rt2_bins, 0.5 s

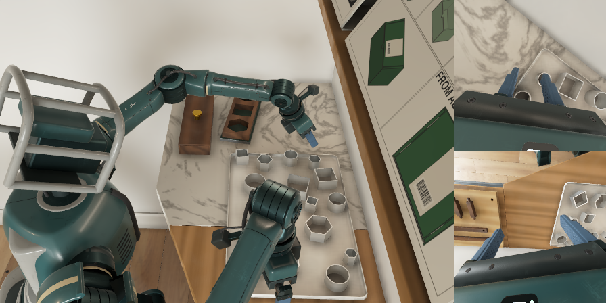R 370 -300 247, 0 0 -100, 0 100 0, 110. L 700 248 86, 49 5 -87, 11 -99 1, 44. Base. Camera 162 -763 986, 21 73 -65, 96 -27 0

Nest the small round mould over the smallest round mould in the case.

0 128 128 128 128 128 128 0 136 97 110 127 128 117 152 128 128 128
